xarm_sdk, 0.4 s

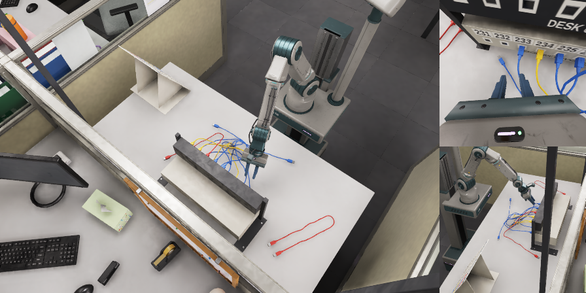R 590 61 114, 50 17 -85, 30 -96 -1, 28. Base. Camera 1088 348 1431, -35 -33 -88, -63 77 -4
arm.set_servo_cartesian([590.1, 60.6, 114.3, -179.2, -31.8, 16.7])
arm.set_gripper_position(214)
base.move(0.0, 0.0, 0.0)

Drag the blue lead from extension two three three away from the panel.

arm.set_servo_cartesian([589.3, 62.6, 52.6, -179.2, -31.9, 16.9])
base.move(0.1, 0.0, 0.0)
